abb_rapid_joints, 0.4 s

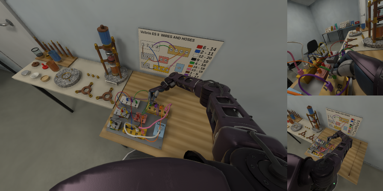R joints 60 30 -93 51 148 -79 -50, 423 -78 90, -78 33 -54, 39 92 1, 0, tips 15 34 106, 15 43 106, 6 36 54, -8 34 49, -18 34 44. Torso joints 721. Base. Head -5 57. Camera 118 -7 649, 54 -4 -84, -8 -100 0
MoveAbsJ [60.2,30.1,-93.4,50.7,148.0,-78.8,-49.7], vmax, fine, tool0;
g_MoveTo 0.0;
Set_thumb [15.3,34.4,106.0];
Set_index [14.6,43.4,105.6];
Set_middle [5.5,36.5,54.0];
Set_ring [-8.2,33.9,49.0];
Set_little [-18.0,33.8,43.9];
Set_torso [721.2];
Set_base [0.0,0.0,0.0];
Set_head [-4.8,57.3];

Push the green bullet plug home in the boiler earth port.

MoveAbsJ [60.6,30.9,-93.3,53.0,147.3,-77.5,-48.3], vmax, fine, tool0;
Set_thumb [14.7,51.2,98.5];
Set_index [17.1,28.4,97.6];
Set_middle [5.5,36.9,55.1];
Set_ring [-8.2,34.4,48.2];
Set_little [-17.6,34.1,44.7];
Set_head [-4.9,57.2];
